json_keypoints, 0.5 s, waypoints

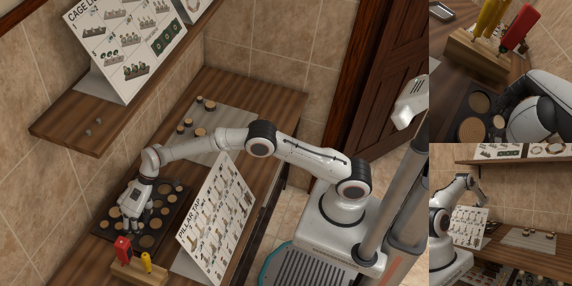R 735 345 39, 1 4 -100, 15 99 4, 24, tips 22 43 177, 34 85 179, 9 89 178, -15 61 79, -31 60 72. Base. Camera 87 1050 1523, 29 -61 -74, -90 -44 1
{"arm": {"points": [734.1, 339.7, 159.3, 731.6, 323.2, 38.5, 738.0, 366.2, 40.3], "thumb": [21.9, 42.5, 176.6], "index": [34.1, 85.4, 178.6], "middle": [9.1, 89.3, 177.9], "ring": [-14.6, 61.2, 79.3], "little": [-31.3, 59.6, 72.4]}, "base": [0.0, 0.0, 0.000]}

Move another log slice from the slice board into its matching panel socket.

{"arm": {"points": [734.0, 339.2, 161.3, 730.8, 318.4, 40.3, 738.4, 370.1, 42.5], "thumb": [21.8, 36.5, 176.4], "index": [34.4, 91.7, 178.5], "middle": [9.1, 94.9, 177.8], "ring": [-14.8, 60.9, 80.1], "little": [-31.0, 59.0, 73.4]}, "base": [0.6, 1.0, 0.000]}
